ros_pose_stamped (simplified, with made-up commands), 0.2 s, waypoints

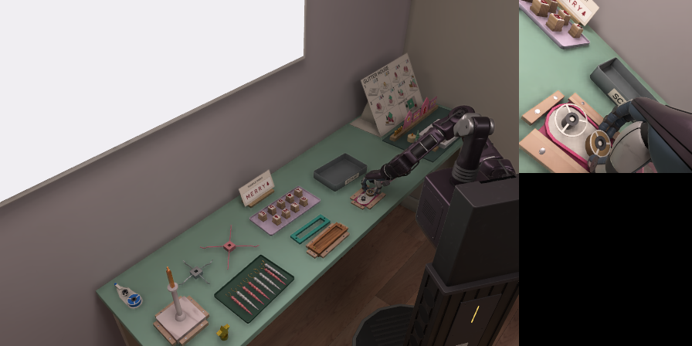R 423 79 22, 0 0 -100, 84 54 0, 31, tips 13 19 104, 20 63 105, 5 62 105, -8 34 54, -18 33 49. Base. Camera -797 742 1173, 78 -14 -62, -21 -98 -5
pose: {position: {x: 0.4228, y: 0.0794, z: 0.0222}, orientation: {x: 0.481, y: 0.877, z: 0.000, w: 0.002}}
gripper: {position: 0.0308}
thumb: {thumb_x: 0.0128, thumb_y: 0.0192, thumb_z: 0.1037}
index: {index_x: 0.0197, index_y: 0.0629, index_z: 0.1047}
middle: {middle_x: 0.0053, middle_y: 0.0623, middle_z: 0.1046}
ring: {ring_x: -0.0083, ring_y: 0.0340, ring_z: 0.0543}
little: {little_x: -0.0179, little_y: 0.0329, little_z: 0.0490}
base: {forward: 0.0000, left: 0.0000, turn_left: 0.000}

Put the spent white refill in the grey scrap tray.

pose: {position: {x: 0.4227, y: 0.0795, z: 0.0204}, orientation: {x: 0.480, y: 0.877, z: -0.001, w: 0.002}}
gripper: {position: 0.0454}
thumb: {thumb_x: 0.0121, thumb_y: 0.0095, thumb_z: 0.1047}
index: {index_x: 0.0203, index_y: 0.0661, index_z: 0.1052}
middle: {middle_x: 0.0053, middle_y: 0.0669, middle_z: 0.1050}
ring: {ring_x: -0.0083, ring_y: 0.0339, ring_z: 0.0553}
little: {little_x: -0.0174, little_y: 0.0332, little_z: 0.0491}
